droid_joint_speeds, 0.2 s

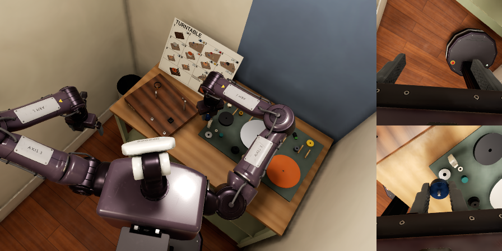R joints 114 28 -118 94 -72 20 126, 510 -135 165, 0 1 -100, 48 -88 -1, 30. L joints 2 132 -12 134 -53 24 136, 328 366 191, 0 0 -100, 0 -100 0, 110. Torso joints 757. Base. Camera -155 -82 1293, 47 2 -88, 16 -99 6

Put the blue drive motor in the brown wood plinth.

[0.01, 0.01, 0.01, 0.02, 0.00, -0.01, 0.01, 0.81, 0.03, 0.00, -0.02, 0.01, 0.00, 0.00, 0.00, 0.00, 0.000, 0.155, 0.206, 0.01]
